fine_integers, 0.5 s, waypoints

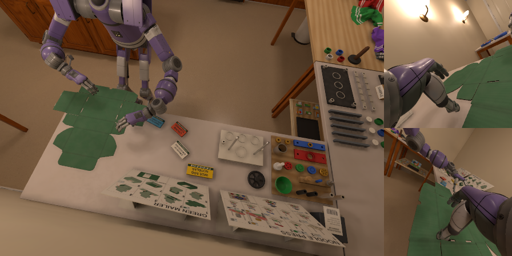R 406 -70 879, 13 33 -94, 35 87 35, 80, tips 15 -1 124, 21 94 125, 4 94 126, -12 95 122. L 607 208 881, 34 -52 -78, -52 58 -62, 80, tips 15 1 124, 21 -94 125, 4 -94 125, -12 -95 122. Base. Camera 987 593 1826, -42 -2 -91, -16 99 5
40602,-7018,87863,5692,29714,5445,7995,1522,-69,12441,2110,9425,12526,364,9426,12582,-1242,9477,12165,60707,20779,88057,-9683,26622,-9670,7980,1541,75,12441,2111,-9397,12511,366,-9413,12546,-1236,-9495,12159,0,0,0

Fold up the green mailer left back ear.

37417,-4269,84385,2978,30080,6720,7955,1517,-88,12437,2105,9389,12504,395,9417,12531,-1244,9473,12169,62764,18517,87349,-6599,25917,-12031,7955,1535,90,12437,2109,-9428,12591,375,-9364,12540,-1242,-9496,12162,-11,19,0
